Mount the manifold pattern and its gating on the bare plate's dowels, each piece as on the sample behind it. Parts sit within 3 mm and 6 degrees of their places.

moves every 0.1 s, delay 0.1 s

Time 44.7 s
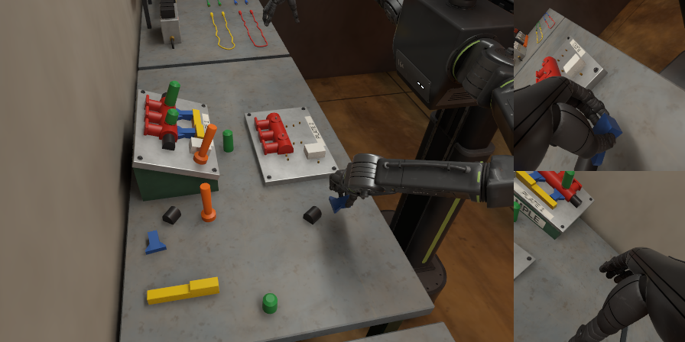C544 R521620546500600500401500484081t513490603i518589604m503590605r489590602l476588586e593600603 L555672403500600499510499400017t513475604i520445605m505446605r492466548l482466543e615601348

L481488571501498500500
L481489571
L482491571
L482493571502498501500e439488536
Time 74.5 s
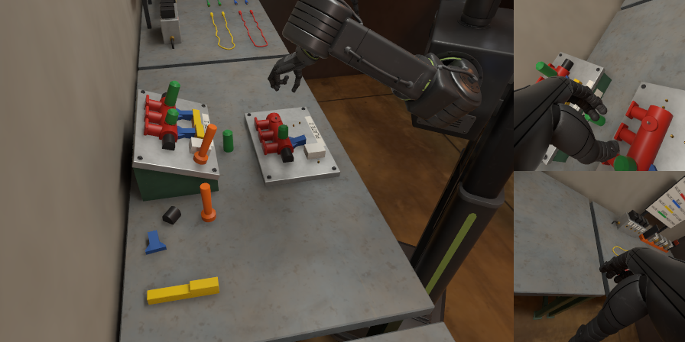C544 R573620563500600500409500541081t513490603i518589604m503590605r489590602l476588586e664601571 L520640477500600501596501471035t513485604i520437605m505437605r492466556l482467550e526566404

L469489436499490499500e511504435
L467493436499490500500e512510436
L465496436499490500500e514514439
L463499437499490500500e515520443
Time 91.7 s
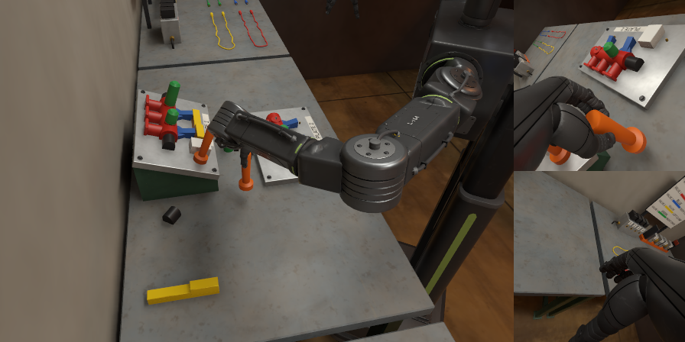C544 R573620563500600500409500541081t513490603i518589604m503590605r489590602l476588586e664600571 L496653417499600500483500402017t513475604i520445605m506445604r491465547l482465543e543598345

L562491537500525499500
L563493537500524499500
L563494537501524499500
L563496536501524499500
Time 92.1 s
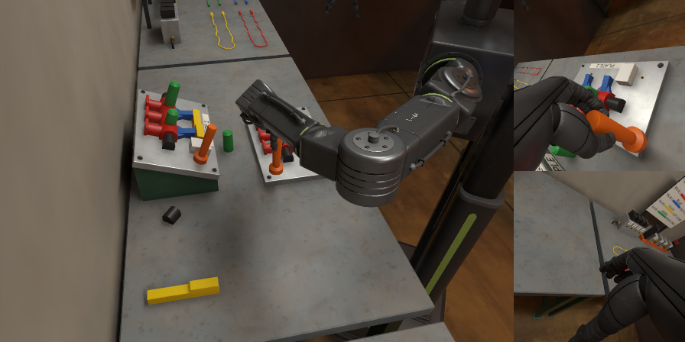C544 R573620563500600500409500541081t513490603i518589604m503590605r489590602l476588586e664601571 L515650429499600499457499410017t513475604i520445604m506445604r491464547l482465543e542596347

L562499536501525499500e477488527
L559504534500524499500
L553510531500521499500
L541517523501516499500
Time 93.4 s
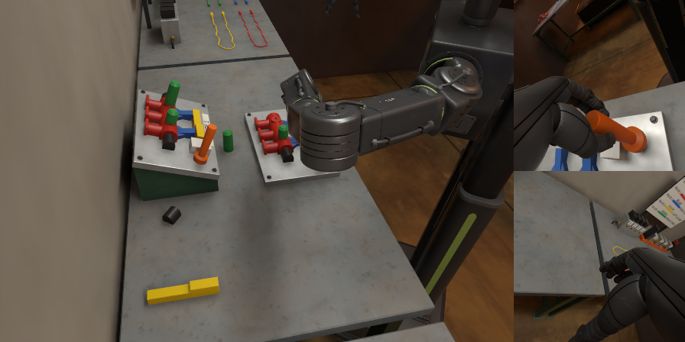C544 R573620563500600500409500541081t513490603i518589604m503590605r489590602l476588586e664601571 L545658446500600500424501435017t513475604i520445604m506445604r491464547l482465543e529594362

L499501502
L499502502
L500504501
L500505500
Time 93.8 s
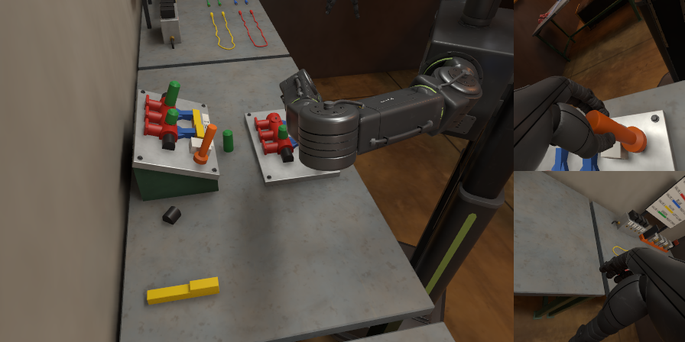C544 R573620563500600500409500541081t513490603i518589604m503590605r489590602l476588586e664601571 L545658447500600500424501435017t513475604i520445604m506445604r491464547l482465543e529594363

L501506499
L501506499
L501506499
L501506499
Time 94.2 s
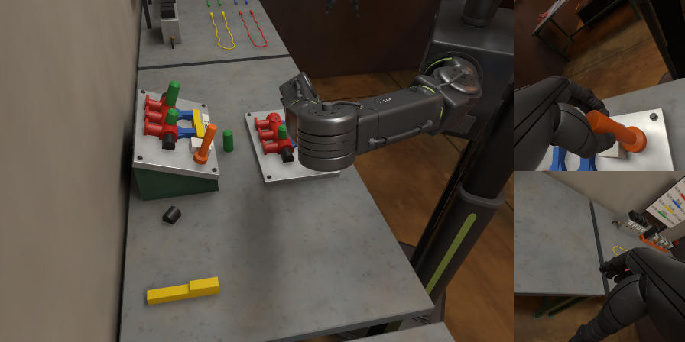C544 R573620563500600500409500541081t513490603i518589604m503590605r489590602l476588586e664601571 L545660447500600500424501435017t513475604i520445604m506445604r491464547l482465543e529595363

L500505499
hold
L500502500
hold
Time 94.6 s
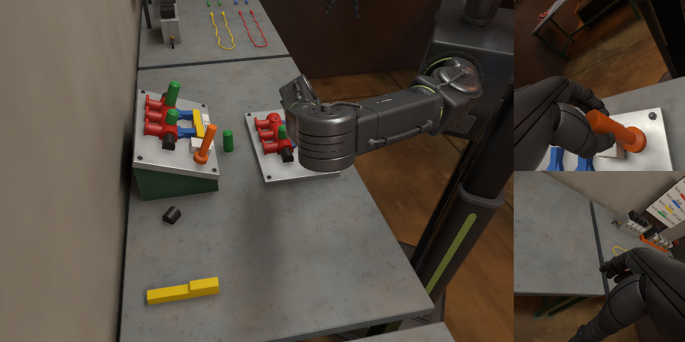C544 R573620563500600500409500541081t513490603i518589604m503590605r489590602l476588586e664601571 L545662447500600500424501435017t513474604i520445604m506445604r491464547l482465543e528595363

hold
L500502499
hold
Lt501492498i499504499m500504499
L500503499t500501500i500501500m500501500
Li500499500m500499500
L500502499t500501500i500498500m500498500
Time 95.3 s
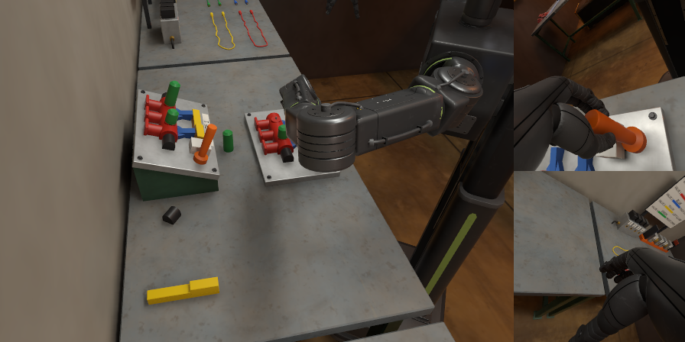C544 R573620563500600500409500541081t513490603i518589604m503590605r489590602l476588586e664600571 L545662447500600501424501435018t513475604i520445604m506445604r491464547l482465543e528596364

Lt500501500i500497500m500497500
L501498499t500503500i500497500m500497500
L501489499e501492500
L501473499t500504500m500498500r500500501l500502502
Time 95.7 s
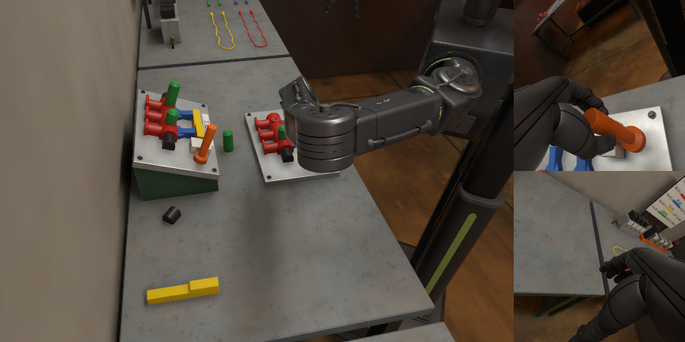C544 R573620563500600500409500541081t513490603i518589604m503590605r489590602l476588586e664601571 L545662447500600500424501435023t513477604i520442605m506442604r491464547l482465543e528596364

L496463494500497500500t500506501i500495501m500495501r500501505l500501502
L489460485500492500500t500510501i500492501m500491501l500502504
L478467473500484500500r500501503
L466477461500475500500i500496500r500500502l500500502
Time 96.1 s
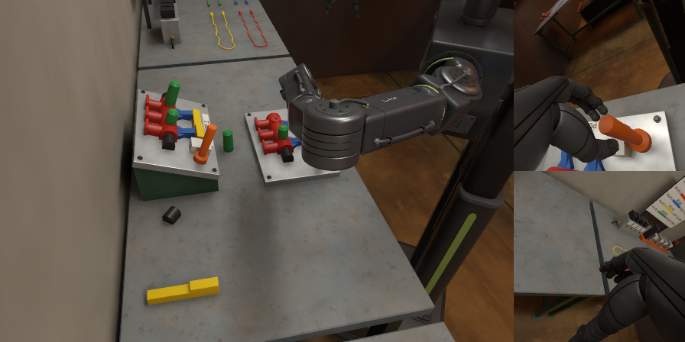C544 R573620563500600500409500541081t513490603i518589604m503590605r489590602l476588586e664601571 L543653446500600501426500432035t513484605i520437605m506437605r491465551l482466545e531592360

L456489454499469500500i500498500r500500502l501500501
L450498450499466500500l501500501
L447505451499464500500r500500502l500500501
L444509453499464500500l500500501
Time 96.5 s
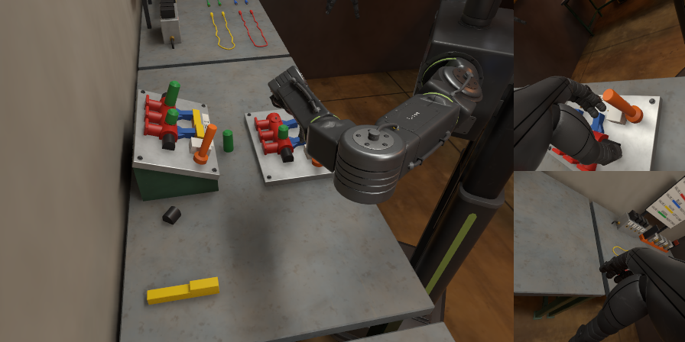C544 R573620563500600500409500541081t513490603i518589604m503590605r489590602l476588586e664601571 L531647433500600501450501413044t513489605i520432606m506432605r491466554l482467548e543596345

L443513456499463500500l500500501
L441515459499463500500
L439517462499463501500r500501501l500500501
L438518465499463501500
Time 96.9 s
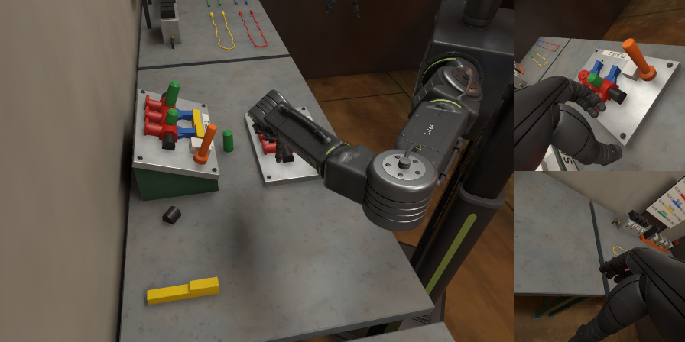C544 R573620563500600500409500541081t513490603i518589604m503590605r489590602l476588586e664600571 L512651419501600501488501401045t513489605i520432606m506432605r491466555l482467549e552601338

L436519468499463501500l501500501
L435520471499463501500
Re500500501 L434521475499464501500e482493513
L433521478500464501500
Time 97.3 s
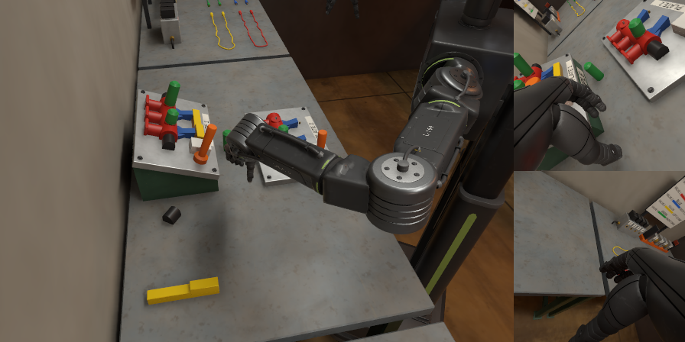C544 R573620563500600500409500541081t513490603i518589604m503590605r489590602l476588586e664600571 L492657409501600500529500404045t513489605i520432606m506432605r491467556l482467550e552601339

L433521481499464502500
L432523484499465502500
L433524487499466502500
L435526490499467502500
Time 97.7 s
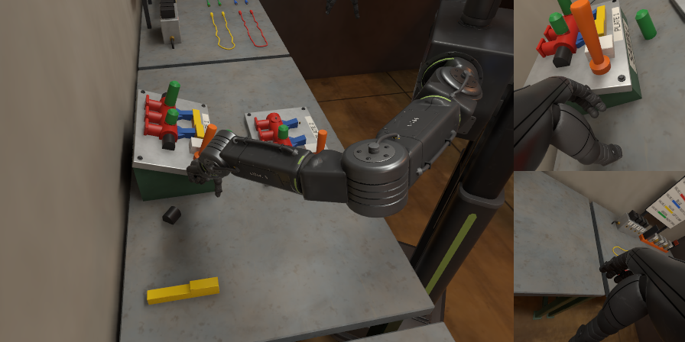C544 R573620563500600500409500541081t513490603i518589604m503590605r489590602l476588586e664601571 L470663402502600501564499423045t513489605i520432606m506432605r491467556l482467550e543599345

L442526493499471502500
L454525497499477502500
L468520499499484502500
L483513500
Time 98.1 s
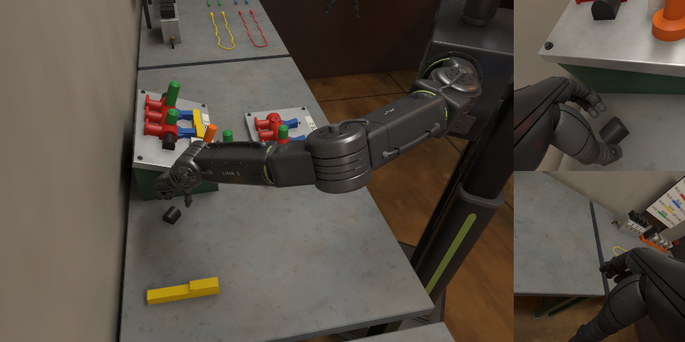C544 R573620563500600500409500541081t513490603i518589604m503590605r489590602l476588586e664601571 L451672400502600501585499448045t513489605i520432606m506432605r491467556l482467550e532600357

hold
hold
hold
hold
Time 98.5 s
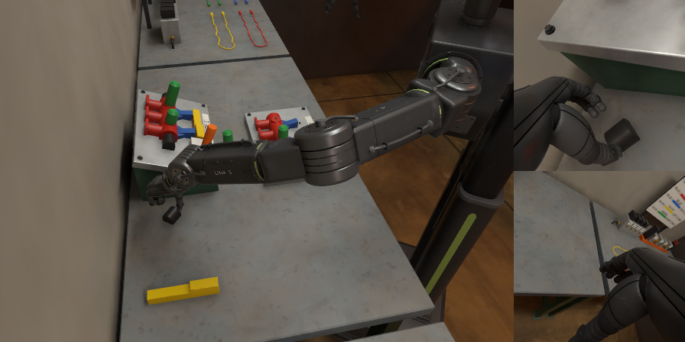C544 R573620563500600500409500541081t513490603i518589604m503590605r489590602l476588586e664601571 L446675400500600500589500455045t513489605i520432606m506432605r491467556l482467550e529601362

L500505499
L500511499
L500518499
L501521500t500497500i500503500m499503500
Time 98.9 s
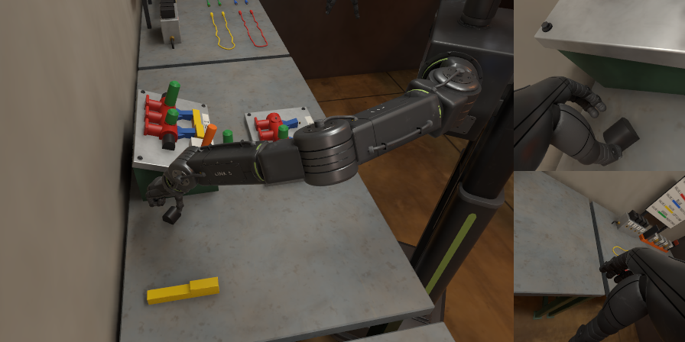C544 R573620563500600500409500541081t513490603i518589604m503590605r489590602l476588586e664601571 L446677400500600500589500454045t513489605i520432606m506432605r491467556l482467550e529602362

L501521500t500492500i500508500m499509500
L502518500t500488500i500512500m500512500
L501511500t500496499i500502499m500502499
Lt500490498i499505499m500504499r500499498l500500499
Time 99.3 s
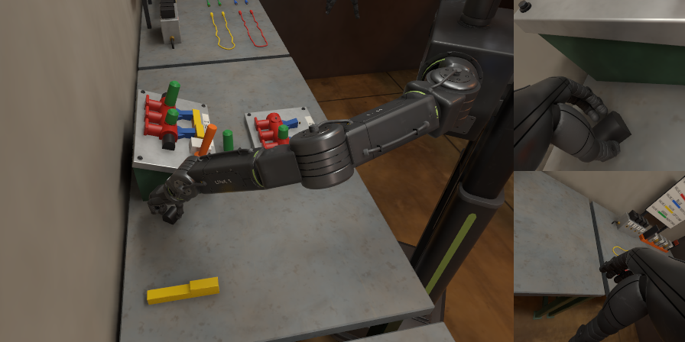C544 R573620563500600500409500541081t513490603i518589604m503590605r489590602l476588586e664601571 L446683400500600500589500455031t513483605i520439606m505440606r491467556l482467550e528606364

Lt501484495i499507498m500506497r500500497l500500498
Lt501481495i499510498m500509497
Lr500500498l501500498
Lm499509497r500500498l501500498
Lt502482495r500500498
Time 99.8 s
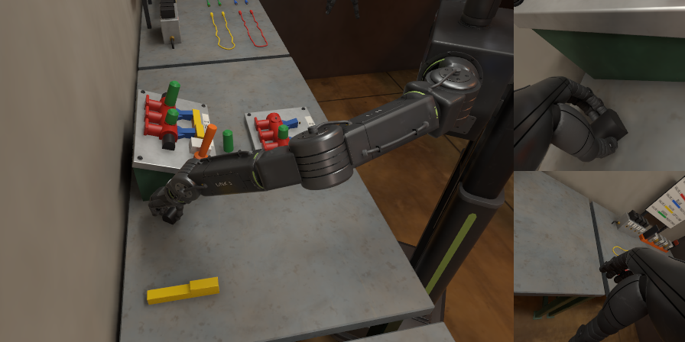C544 R573620563500600500409500541081t513490603i518589604m503590605r489590602l476588586e664601571 L446685400500600500589500455027t513480604i520441605m506441604r491466553l482467547e528607364

Lr500500498l500500498
hold
Lr500500498l500500498
L502494499
L502481500500499500500r500499498l500499498
L505464501
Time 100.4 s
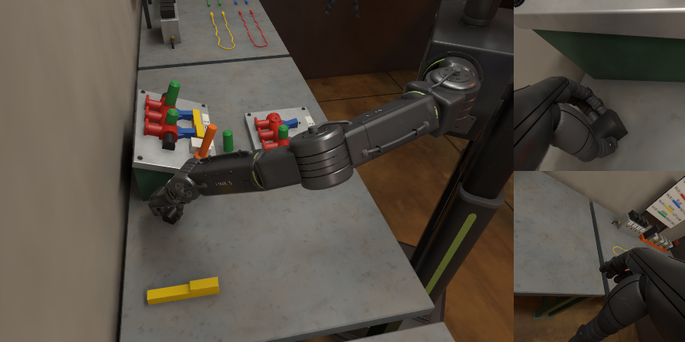C544 R573620563500600500409500541081t513490603i518589604m503590605r489590602l476588586e664601571 L446684400500600500589500455026t513480604i520441605m505441604r492467550l482467544e528606364

L510448503
L519439506500498500500
L528437510500496500500m500508498r500499499l500499499
L537440514500495500500
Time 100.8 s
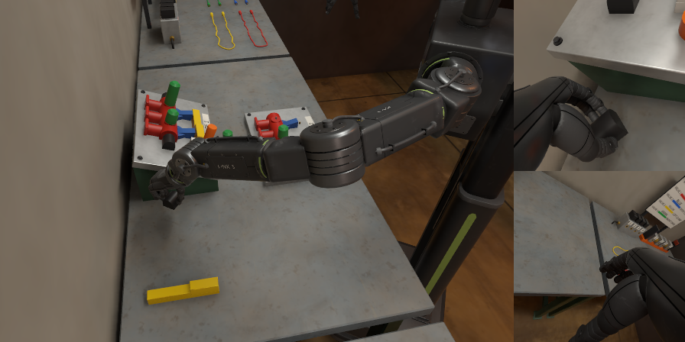C544 R573620563500600500409500541081t513490603i518589604m503590605r489590602l476588586e664601571 L449668401500600500590500456026t513480604i520441605m505441604r492466548l482466543e531599359

L544445518500494500500
L550452523500493499500
L555459527500492499500m500509497r500499499
L557466532500492499500
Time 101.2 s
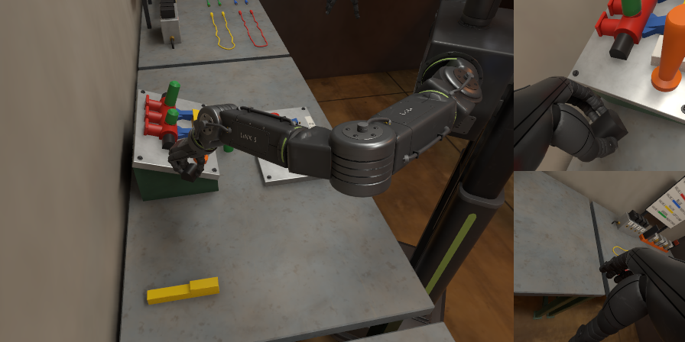C544 R573620563500600500409500541081t513490603i518589604m503590605r489590602l476588586e664601571 L463651407500600500593500462026t513480604i520441605m505441605r492465547l482465542e539594349

L558472536500491500500
L558479540500491499500
L557485544500490499500
L555490548501490499500e483482520
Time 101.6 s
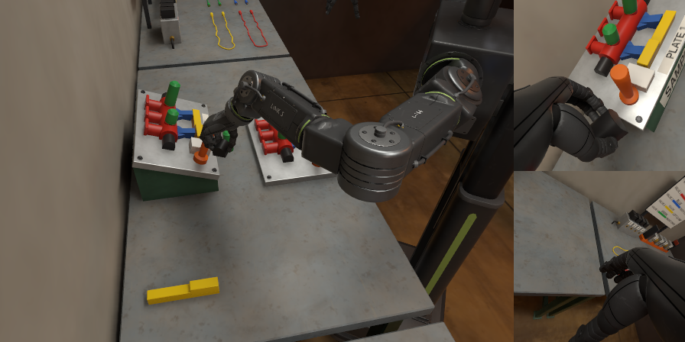C544 R573620563500600500409500541081t513490603i518589604m503590605r489590602l476588586e664601571 L481643418500600500596500472026t513480604i520441605m506441605r492464547l482465542e543593346

L552495552501489499500e475475532
L548499556500489500500e468470546
L544503559500489499500e465465561
L539506562500490499500e467458575
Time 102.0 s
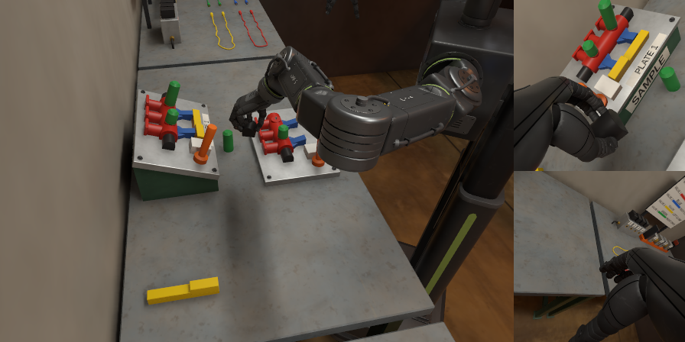C544 R573620563500600500409500541081t513490603i518589604m503590605r489590602l476588586e664601571 L498641435500600500599500484026t513480604i520441605m506441605r492464547l482465542e536586355

L535508564500490499500e474451588
L529510565500490500500e483452598
L524512566500490500500e493458603
L519515567500490500500e501470603
